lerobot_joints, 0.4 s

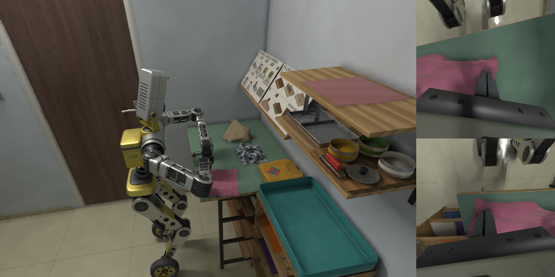R joints 84 47 -110 128 71 -74 74, 311 -154 793, 0 0 -100, -18 98 0, 2. L joints 84 19 -106 107 79 -75 65, 353 25 793, 0 0 -100, 43 90 0, 1. Torso joints 366. Base. Camera 199 -1208 1826, 12 84 -53, 99 -17 -5
{"right_j1.pos": 83.6, "right_j2.pos": 46.6, "right_j3.pos": -109.7, "right_j4.pos": 127.6, "right_j5.pos": 71.0, "right_j6.pos": -73.9, "right_j7.pos": 74.3, "right_grip.pos": 2, "left_j1.pos": 83.7, "left_j2.pos": 19.1, "left_j3.pos": -106.0, "left_j4.pos": 106.8, "left_j5.pos": 78.8, "left_j6.pos": -74.6, "left_j7.pos": 64.8, "left_grip.pos": 1, "t1.pos": 365.8, "forward.pos": 0.0, "left.pos": 0.0, "turn_left.pos": 0.0}

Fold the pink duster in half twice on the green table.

{"right_j1.pos": 83.3, "right_j2.pos": 46.7, "right_j3.pos": -109.9, "right_j4.pos": 127.9, "right_j5.pos": 70.5, "right_j6.pos": -73.7, "right_j7.pos": 74.7, "right_grip.pos": 6, "left_j1.pos": 83.4, "left_j2.pos": 19.4, "left_j3.pos": -106.2, "left_j4.pos": 107.9, "left_j5.pos": 78.2, "left_j6.pos": -74.6, "left_j7.pos": 66.5, "left_grip.pos": 6, "t1.pos": 365.3, "forward.pos": 0.2, "left.pos": 0.0, "turn_left.pos": 0.0}
